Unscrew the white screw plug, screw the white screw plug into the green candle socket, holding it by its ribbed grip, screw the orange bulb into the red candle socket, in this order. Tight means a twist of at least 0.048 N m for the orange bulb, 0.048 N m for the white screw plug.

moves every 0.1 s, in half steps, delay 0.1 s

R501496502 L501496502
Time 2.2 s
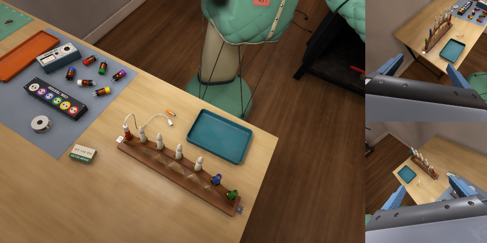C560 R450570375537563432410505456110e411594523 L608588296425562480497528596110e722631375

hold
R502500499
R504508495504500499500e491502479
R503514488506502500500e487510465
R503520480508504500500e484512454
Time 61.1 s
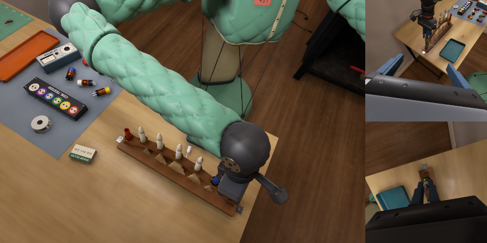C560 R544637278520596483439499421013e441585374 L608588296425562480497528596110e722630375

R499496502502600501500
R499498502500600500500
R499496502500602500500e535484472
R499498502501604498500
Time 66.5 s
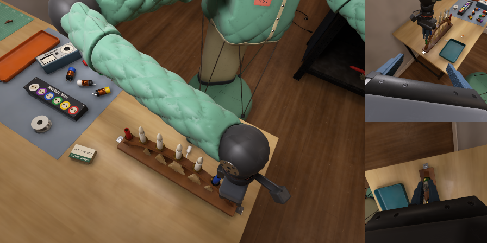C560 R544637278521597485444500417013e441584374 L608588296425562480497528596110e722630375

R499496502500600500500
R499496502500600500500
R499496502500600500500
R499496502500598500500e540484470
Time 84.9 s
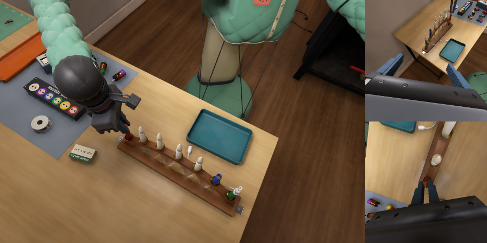C560 R470637321526597499495500400012e405600435 L608588296425562480497528596110e722631375

R502496499500606500500
R502496499500604500500
R502496499500602500500
R501496498500604500500
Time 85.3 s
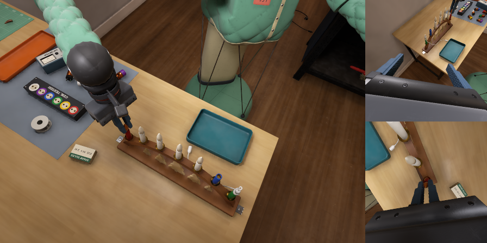C560 R470637320517597481428500431012e403600442 L608588296425562480497528596110e722631375

R501496498501600498500
R500496500499598498500
R500496500498600499500
R500496500498604499500
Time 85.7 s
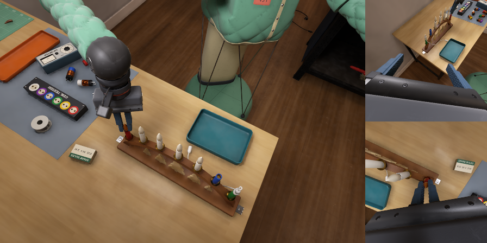C560 R470637320501597474400500496012e403600442 L608588296425562480497528596110e722631375

R500496500500604500500
R500496500500604500500e516494444 Le495502496
R500496500498600499500
R499496502498598499500
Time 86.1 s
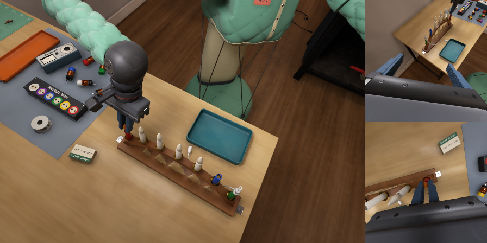C560 R469637320484597480420499560012e405600434 L608588295425562480497528596110e722630375

R502496501498572499500
R502496501498534499500
hold
hold
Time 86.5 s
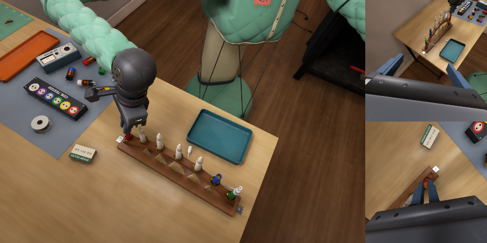C560 R469637321477597488455500589012e407599428 L608588296425563480497528596110e722630375

R502496501
R501496502500500500500
hold
hold
hold
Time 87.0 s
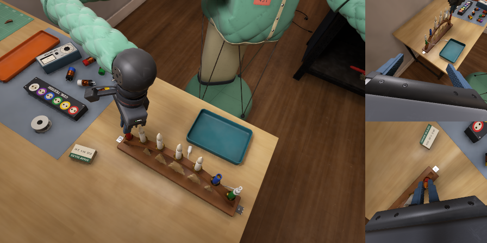C560 R469637321477597488455500589012e407599428 L608588296425563480497528596110e722630375

R502496501500498500508
hold
hold
hold
R501496504500496500500
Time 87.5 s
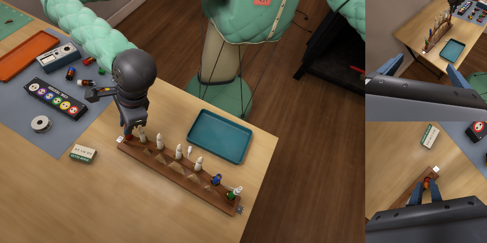C560 R469637320477597488454500589020e407599427 L608588295425563480497528596110e722630375

R501496502500474500500
R501496502500448500500
R501496502500422500500
R502494501500404500500
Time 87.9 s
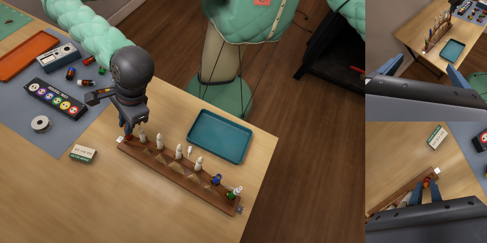C560 R469637320481597483433500575020e406600430 L608588296425562480497528596110e722630375

R504496501498398499500
R504498501498396499500
R503496503500400500500
R504496501500400500500
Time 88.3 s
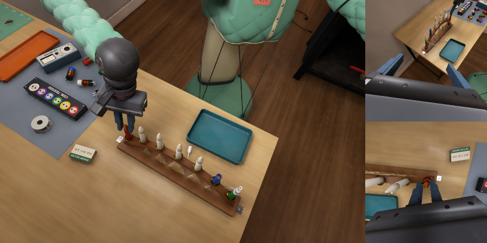C560 R470637320497597474401500511020e404600439 L608588296425562480497528596110e722630375

R503496503500400500500
R501496502500400500500
R503496503500398500500
R503496503501396498500
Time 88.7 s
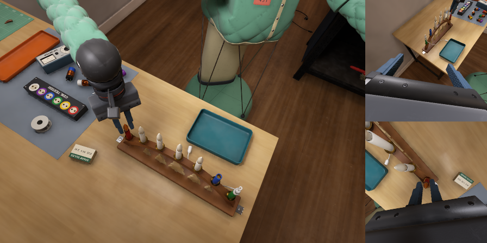C560 R470637320514597479419500442020e403600443 L608588296425563480497528596110e722630375

R503496503501396498500
R503496505500394500500
R503496505500394500500
R503496505500396500500e515496446 Le495502496
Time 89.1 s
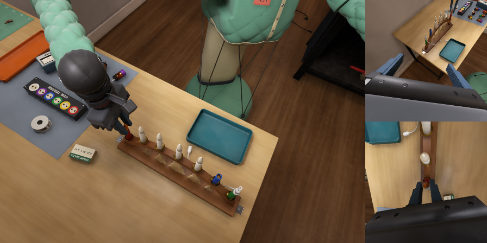C560 R470637321525597495480500402020e404600438 L608588296425563480497528596110e722630375

R501496504498394499500
R501494504498388499500
R501496504500390500500
R501496502499396502500
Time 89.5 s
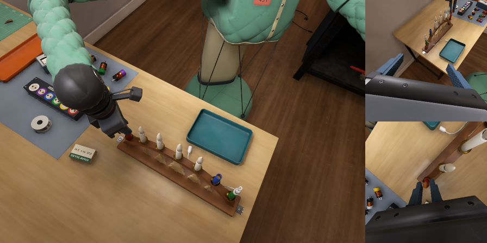C560 R470637321522597514554499416020e406600430 L608588296425563480497528596110e723630375

R499496504499396502500
R499496504500398500500e522496450
R499496504502410501500
R501494502499426502500
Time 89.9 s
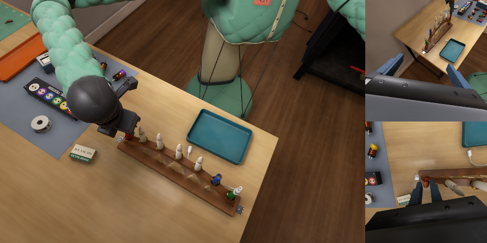C560 R470637321507597525597499474020e409599421 L608588296425563480497528596110e723630375

R501496502499454502500
hold
hold
R501498502500500500500
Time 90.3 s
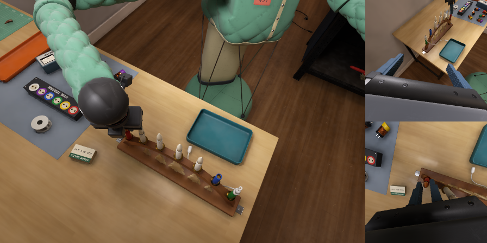C560 R470637321500597526600500501020e411599418 L608588296425563480497528596110e723630375

hold
R501496502500500500490
hold
hold
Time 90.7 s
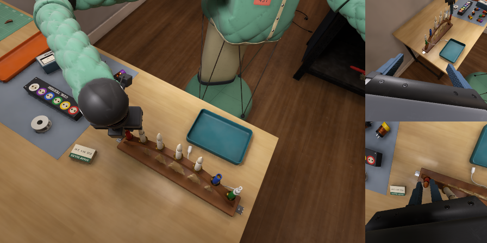C560 R470637321500597526600500501020e411599418 L608588296425563480497528596110e723630375

hold
R501496502500510500497
R503496503500532500500
R503496503500560500497
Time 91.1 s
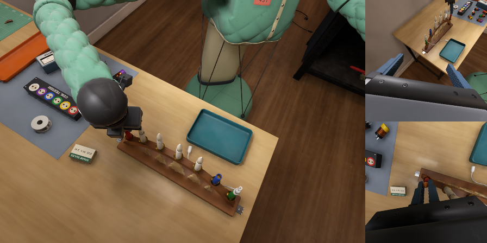C560 R470637321501597526600500496012e411599418 L608588296425563480497528596110e723630375

R503496503500584500500
R503496503500600500500
R504496501499604502500
R504496501501604502500
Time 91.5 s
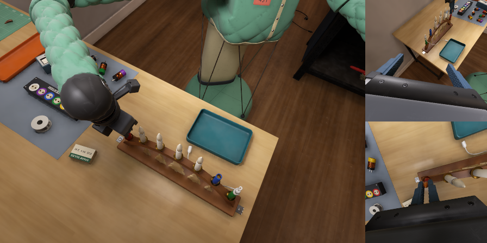C560 R470637321516597520579499438012e409600423 L608588296425563480497528596110e723630375

R504496501500604500500
R504496501500604500500
R504496501500604500500
R504496499500606500500
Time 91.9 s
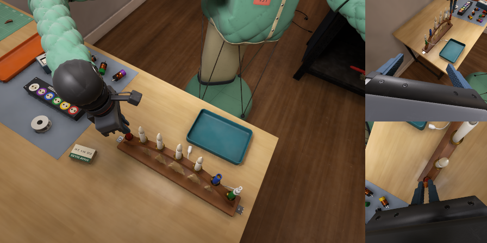C560 R470637321525597504516500401012e406600432 L608588296425562480497528596110e723630375

R504496499500604500500
R502496499500602500500
R502496499501606498500
R502496499501604498500
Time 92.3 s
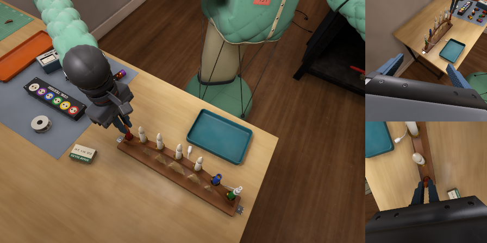C560 R470637321521597485443499418012e404600441 L608588296425562480497528596110e723630375

R502496499500602500500
R502496499500600500500
R502496499498600499500
R502496499498598499500
